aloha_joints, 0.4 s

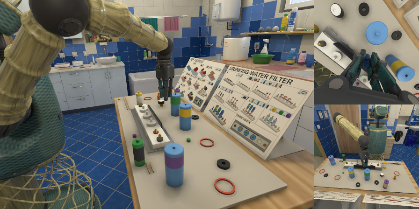R joints 136 31 48 99 -52 -73 18, 744 -135 153, 1 0 -100, 50 -87 0, 16. Torso joints 474. Base. Camera 495 -935 431, 22 90 -37, 96 -26 -5
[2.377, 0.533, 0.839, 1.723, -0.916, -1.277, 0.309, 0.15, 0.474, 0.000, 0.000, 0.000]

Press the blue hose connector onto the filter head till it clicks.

[2.404, 0.489, 0.869, 1.755, -0.881, -1.278, 0.372, 0.08, 0.474, 0.000, 0.000, 0.000]
